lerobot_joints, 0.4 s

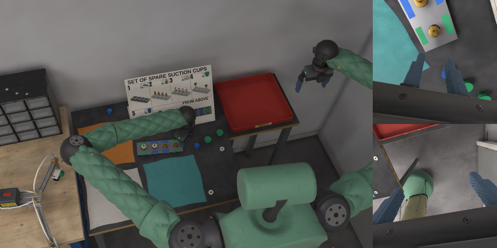R joints 132 74 -114 120 -72 99 -135, 600 -434 1269, 0 0 -100, 0 -100 0, 110. L joints 89 38 -105 114 82 -76 122, 670 85 927, 0 1 -100, 71 -71 0, 34. Torso joints 731. Base. Camera -329 409 2602, 54 -18 -82, -26 -96 4
{"right_j1.pos": 132.4, "right_j2.pos": 73.9, "right_j3.pos": -114.2, "right_j4.pos": 119.8, "right_j5.pos": -72.2, "right_j6.pos": 98.9, "right_j7.pos": -135.1, "right_grip.pos": 100, "left_j1.pos": 89.1, "left_j2.pos": 38.3, "left_j3.pos": -104.9, "left_j4.pos": 114.5, "left_j5.pos": 82.2, "left_j6.pos": -76.3, "left_j7.pos": 122.3, "left_grip.pos": 31, "t1.pos": 730.9, "forward.pos": 0.0, "left.pos": 0.0, "turn_left.pos": 0.0}

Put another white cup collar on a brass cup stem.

{"right_j1.pos": 132.5, "right_j2.pos": 73.8, "right_j3.pos": -114.1, "right_j4.pos": 119.8, "right_j5.pos": -72.1, "right_j6.pos": 98.9, "right_j7.pos": -135.1, "right_grip.pos": 100, "left_j1.pos": 88.0, "left_j2.pos": 30.5, "left_j3.pos": -103.5, "left_j4.pos": 113.5, "left_j5.pos": 81.9, "left_j6.pos": -77.5, "left_j7.pos": 129.2, "left_grip.pos": 31, "t1.pos": 730.5, "forward.pos": 0.2, "left.pos": 0.1, "turn_left.pos": 0.0}
